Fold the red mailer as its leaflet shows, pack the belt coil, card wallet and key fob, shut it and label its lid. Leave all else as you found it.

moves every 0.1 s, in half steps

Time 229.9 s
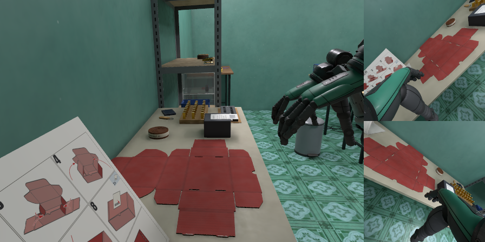C518 R587562441501600500405501532096t515488623i521606624m504606625r487607622l472604602e660581438 L562544365499600501595501468096t515512623i521394624m504394625r488393622l472396602e606545290

hold
hold
R500502500e513494500 L500502500e507494496
Re523486499 Le516484492
Re533478499 Le522476489
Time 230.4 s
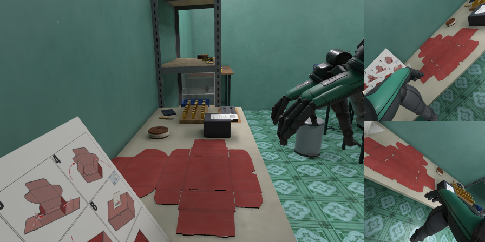C518 R587562441501600500405501532096t515488623i521606624m504606625r487607622l472604602e662579438 L562544365499600501595501468096t515512623i521394624m504394625r488393622l472396602e608544289

Re538472500 Le527474488
Re541468500 Le530470489
Re540466498 Le530466489
Re537466498 Le527466488
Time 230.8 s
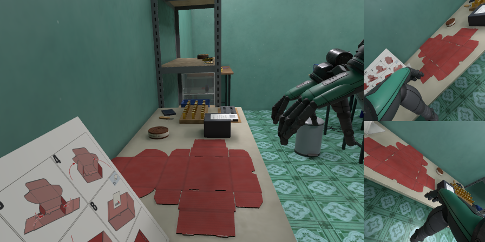C518 R587562441501600500405501532096t515488623i521606624m504606625r487607622l472604602e670573437 L562544365500600501595501468096t515512623i521394624m504394625r488393622l472396602e613537287

Re534468501 Le524470491
R500500500e528470500 Le521474494
R500498500e521476501 L500498500e516478494
Re514482499 L502498499e510484497
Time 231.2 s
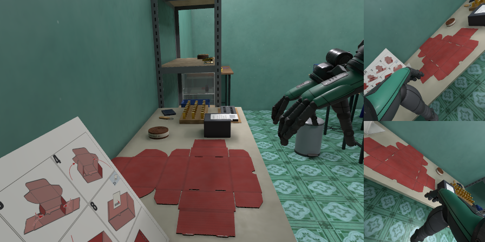C518 R587562441501600500405501532096t515488623i521606624m504606625r487607622l472604602e676566437 L562544365500600501595501468096t515512623i521394624m504394625r488393622l472396602e618531285

Le506492498
hold
hold
hold
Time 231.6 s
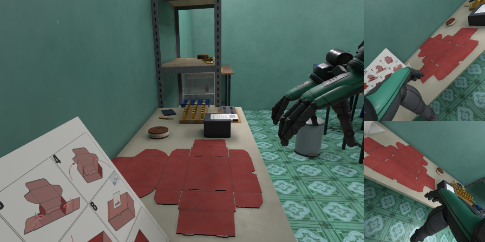C518 R587562441501600500405501532096t515488623i521606624m504606625r487607622l472604602e677565437 L562544364500600501595501468096t515512623i521394624m504394625r488393622l472396602e619530285

hold
hold
B502500501
B507499504
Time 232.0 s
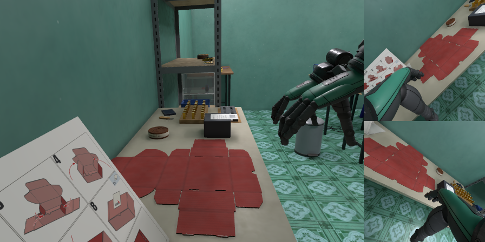C518 R587562441501600500405500532096t515488623i521606624m504606625r487607622l472604602e676565437 L562544364499600501595501468096t515512623i521394624m504394625r488393622l472396602e618530285

L498500501 B514497508
B521496511
B528495514
B533495517
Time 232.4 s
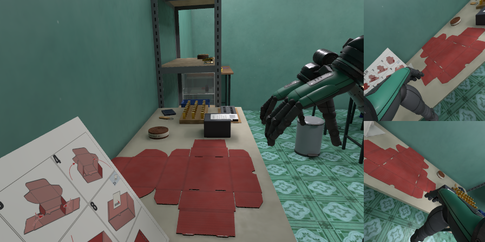C518 R576562442500600500404500528096t515488623i521606624m504606625r487607622l472604602e667565441 L554544365499600501596501472096t515512623i521394624m504394625r488393622l472396602e614530287

B537494520
B539494521
B541494522
B541494522
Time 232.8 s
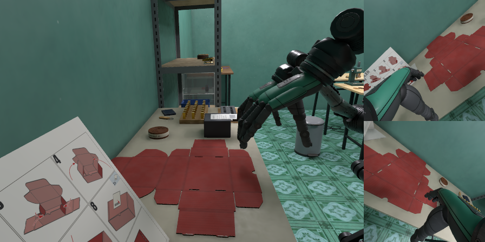C518 R556562443501600500402501522096t515488623i521606624m504606625r487607622l472604602e648565447 L540544364499600501598501478096t515512623i521394624m504394625r488393622l472396602e605530290

B540493522
B538494520
B535494519
B531495516
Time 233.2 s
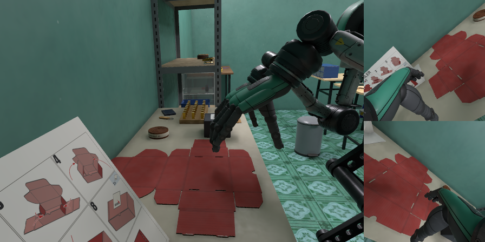C518 R538562443501600500401501516096t515488623i521606624m504606625r487607622l472604602e629565452 L526544363499600501599501484096t515512623i521394624m504394625r488393622l472396602e596530293

B525496513
B519497510
B512498507
hold
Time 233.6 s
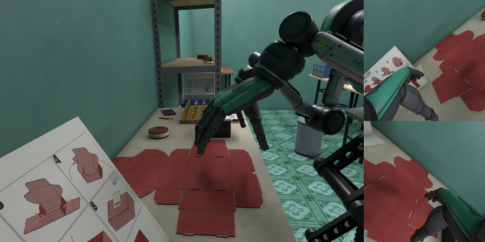C518 R530562442501600500401501513096t515488623i521606624m504606625r487607622l472604602e619565455 L520544362500600501599501487096t515512623i521394624m504394625r488393622l472396602e591530294

hold
hold
hold
hold
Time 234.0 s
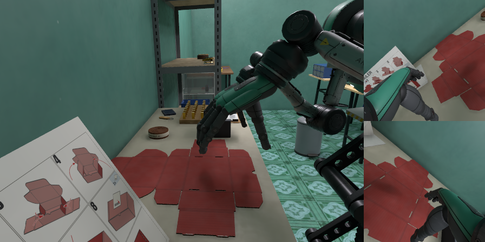C518 R531562442500600500401500513096t515488623i521606624m504606625r487607622l472604602e619565454 L521544362499600501599501487096t515512623i521394624m504394625r488393622l472396602e591530294

hold
hold
hold
hold
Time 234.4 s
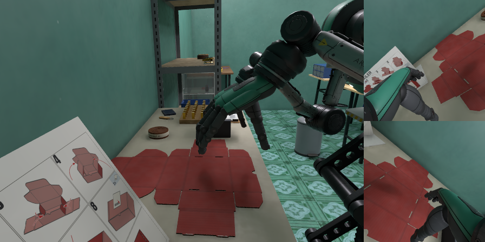C518 R531562442501600500401501513096t515488623i521606624m504606625r487607622l472604602e619565455 L521544362499600501599501487096t515512623i521394624m504394625r488393622l472396602e591530294

Ri499500500m500493500r500499500
Ri497500500m500467494r500480501l501492504
Ri495500500m501445473r501448487l503463506
Ri495500500m502450457r502438457l507439486
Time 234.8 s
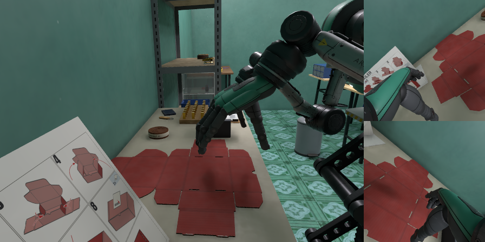C518 R531562442501600500401501513079t515488623i517605624m504559609r488566616l474578609e619565455 L521544362499600501599501487096t515512623i521394624m504394625r488393622l472396602e591530294

Rm502473461r502459447l506447460
Rl504474456
Rm501497492r501499488
Rm500500495r501500498
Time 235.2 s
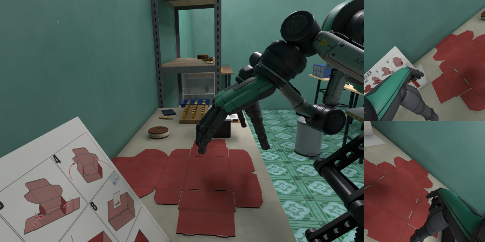C518 R531562442501600500401501513071t515488623i515605624m506543578r490540570l478538564e619565455 L521544362499600501599501487096t515512623i521394624m504394625r488393622l472396602e591530294

Rm500500496r500500498l501500498
Rr500501496l500501496
Rr500500498l501500498
Rr500500499l500500498
Rl500500499
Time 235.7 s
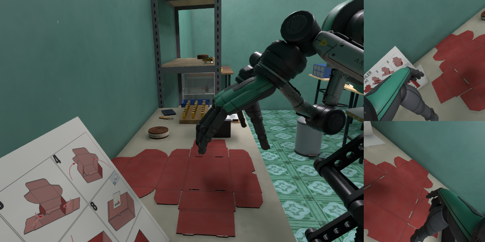C518 R531562442501600500401501513072t515488623i515605624m506543574r490540567l479538561e619565455 L521544362499600501599501487096t515512623i521394624m504394625r488393622l472396602e591530294

R505504488500496503500t500505502i500490502l500501499e509502511 L498502507500506500500
R515516465501490507500t500510501i500484500e524506535 L492506519500520500500
R524528441499484511500t500511501i500484497e531506560 L487508529500532500500
R529536428499480514500t500511500i500488490e528502575 L485510533499536498500
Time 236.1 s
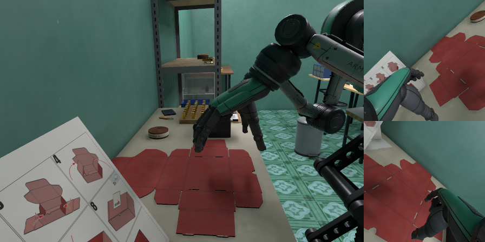C518 R532564437497600501400497508057t515495624i515592625m506543574r490540567l479539560e623566461 L520545364499600500597501477096t515512623i521394624m504394625r488393622l472396602e590531295

R533542424499478514500t500510495i501489484e522498578 L485512535499538498500
R534546425499478514500t500511488i500497492e526498554 L484512537500538500500
R531550433497480513500t500511484i500497493 L485512535500538500500
R525558448498486510500t501512494i501494497m500500499r500500499l500500499e548502502 L487510534500538500500
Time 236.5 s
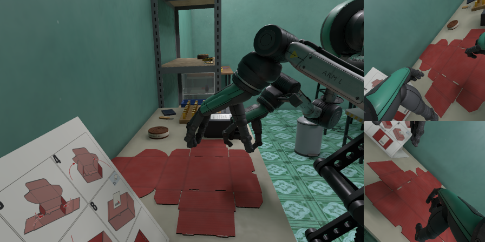C518 R539575419485599499401485491035t516512614i515580611m506543574r490540567l479539560e629566473 L516548373500600499585499448096t515512623i521394624m504394625r488393622l472396602e585533299

R522564467498492507500t499498502i500499498m500501500l500499500e548500499 L485510535500538500500
R516564485t500500496i500501499m500500501l500499500e538498505 L485512535500538500500
R510552497500498500500t500499494m500500501l500500501e525498508 L485512535500538500500
R504528499 L485512535499538498500
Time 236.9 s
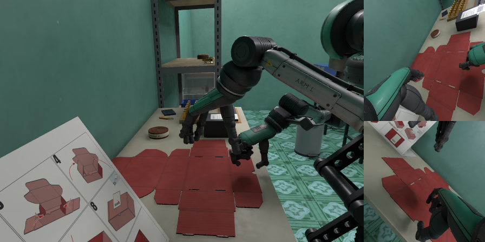C518 R543588414483598498402483487031t516515609i516578608m506544575r490540566l479538560e638566473 L513551381500600498567499425096t515512623i521394624m504394625r488393622l472396602e580534305

L485512535499538498500
L485510535500538500500
L485510535500538500500
L485512535500538500500
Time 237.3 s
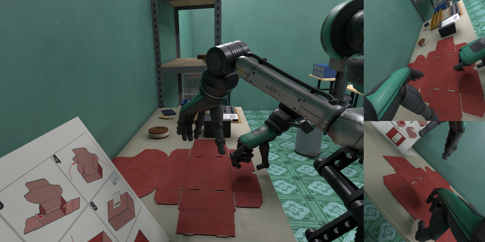C518 R543589414483598498402483487031t516515607i516579608m506544575r490540566l479539560e638566473 L510553388500600497543497410096t515512623i521394624m504394625r488393622l472396602e573534312

L485512535500538500500
L485510535499536498500
L485516535499536498500
L485526535500538500500
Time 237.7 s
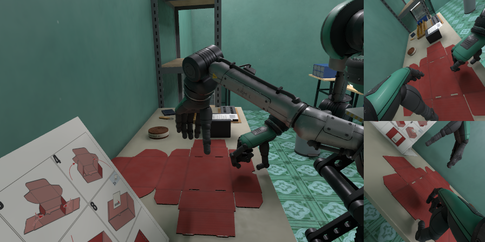C518 R543589414483598498402483487031t516515607i516579608m506544575r490540566l479539560e638566473 L506556396500600496516496401096t515512623i521394624m504394625r488393622l472396602e566533322

L485544533500534500500
L487566529500524500500
L489584522500514500500
L493592514
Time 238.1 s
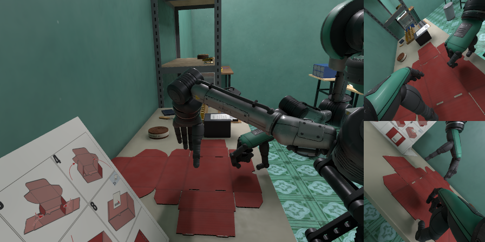C518 R543589414483598498402483487031t516515607i516579608m506544575r490540566l479539560e638566473 L503570403500600496496496400096t515512623i521394624m504394625r488393622l472396602e564535331

L496586508
L498578507
L498566504
L498548501
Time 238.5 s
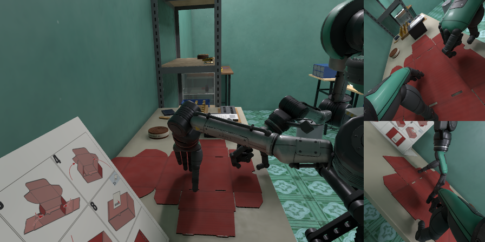C518 R543589414483598498402483487031t516515607i516579608m506544575r490540566l479539560e638566473 L502587404500600496496496400096t515512623i521394624m504394625r488393622l472396602e566540334

L502534499
L502532496
Lm499498502
hold
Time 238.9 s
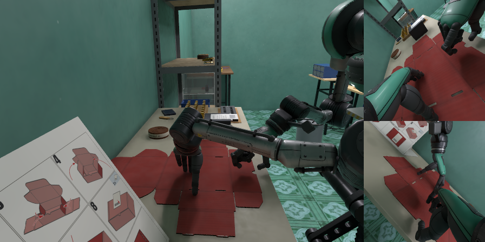C518 R543589414483598498402482487031t516515607i516579608m506544575r490540566l479539560e638566473 L502588404499600500496500400096t515512623i521394624m505395623r488393622l472396602e567541334

Lm498498503
R497500503
Lm497497503
R493500504
L502528499m497496503
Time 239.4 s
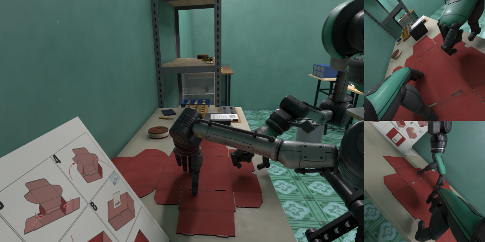C518 R543589414483598498402482487031t516515607i516579608m506544575r490540566l479539560e638566473 L502587404498600501496501400096t515512623i521394624m505395625r488393622l472396602e567541334

Lm496496503
Lm496495502
L502530499486500496500
Lm496494501
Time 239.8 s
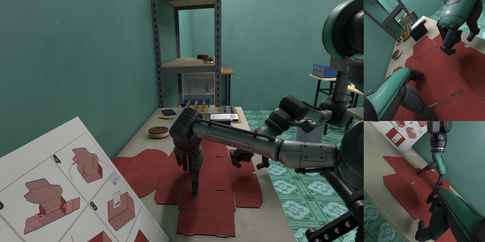C518 R543589414483598498402482487031t516515607i516579608m506544575r490540566l479539560e638566473 L502587404498600502496502400096t515512623i521394624m505395626r488393622l472396602e567541334

R495510504
R494520505 Lm496494501
R495524504500498500500 Lm496493500
R495522504
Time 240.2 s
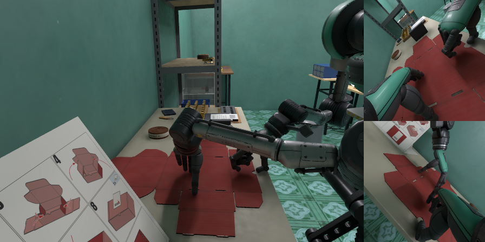C518 R543592415482598498403482486031t516515607i516579608m506544575r490540566l479539560e638566474 L502587404498600502495502400096t515512623i521394624m505395626r488393622l472396602e567541334

R490516503 Lm495492500
R481512505
R473512504t500501500
R469510507
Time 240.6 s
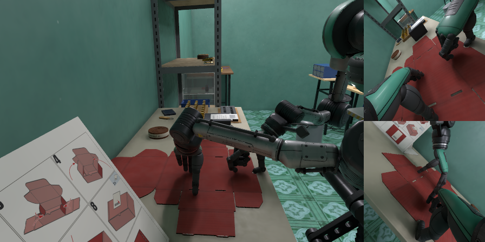C518 R540592415483598498403483486030t516515607i516579608m506544575r490540566l479539560e636566474 L503587404498600501495501400096t515512623i521394624m503394626r488393622l472396602e567541334

R477506506 Lm496492500
R484498506 Lm497493500
R485492504
R485484504498500504500t497503499
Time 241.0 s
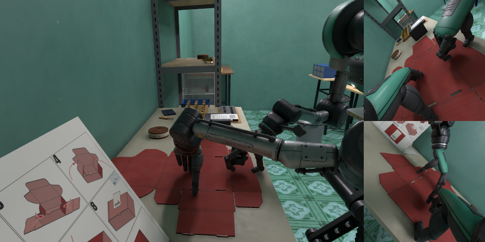C518 R539591415483599498402483486033t518513609i516579608m506544575r490540566l479539560e635566473 L503587404498600501495501400096t515512623i521394624m504394625r488393622l472396602e567541334

R485474504500500513500t497504498 Lm497493500
R483466504502500522500t496505497
R474460506503502529500t496506497
R466458509502502534500t495507496
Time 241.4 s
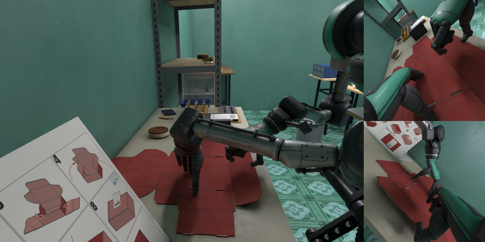C518 R537584415468595500406468486035t518511609i516579608m506544575r490540566l479539560e637566474 L503587404498600501496501400096t515512623i521394624m503393625r488393622l472396602e567541334

R460462520504502536500 Lm498493500
R453472531504502533500t495509496
R447484543503504526500t494506497 Lm499494500
R455488542500502518500t500499500e490494526 Lm499495501
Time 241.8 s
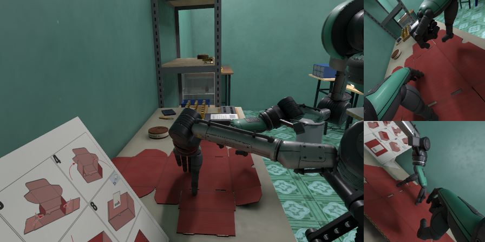C518 R529577421450586502414451487026t513520605i516579608m506544575r490540566l479539560e639565477 L502588404499600501496501400096t515512623i521394624m504392624r488393622l472396602e567541334

R457488543499504511500t502496502
R457492543t503495502
R456498538500502503500 Lm498499502
R452506536500504503500 Lm498500502
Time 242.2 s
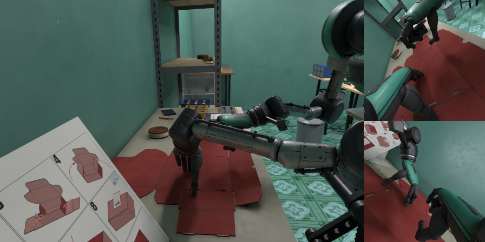C518 R520576430445583503417445489030t516515607i516579608m506544575r490540566l479539560e635564482 L502588404498600501496501400096t515512623i521394624m504389625r488393622l472396602e567541334

R453518525 Lm498501502
R455528514500500503500 Lm498501502
R468524505500500503500 Lm499502502
R484512503 Lm499503502
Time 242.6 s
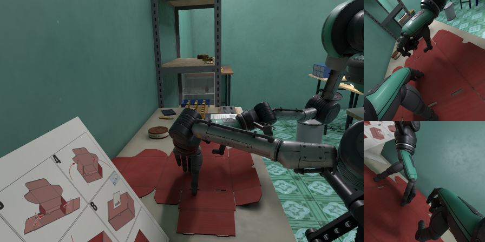C518 R512580433443582504418444489031t516515607i516579608m506544575r490540566l479539560e630564481 L502588405498600502496501400096t515512623i521394624m504390625r488393622l472396602e567541334

hold
Lm499504502
hold
Lm499505503
hold
Lm499505503
Lm499506503
hold
Lm499507503
hold
Lm500508503
hold
Lm500508503
Lm500509503
L503528495
hold
